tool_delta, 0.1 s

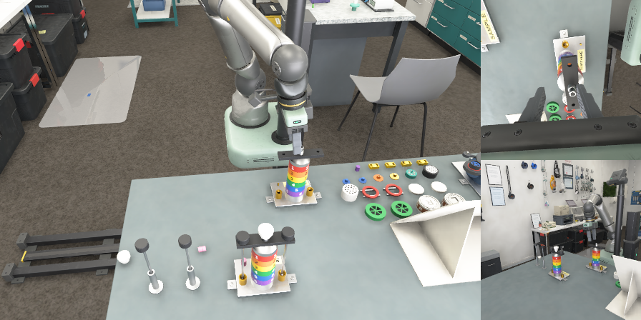R 138 552 686, 15 99 1, -7 0 100, 47. Camera 789, 0 66 75, 100 0 0

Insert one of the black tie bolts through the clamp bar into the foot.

R518485498502496514500
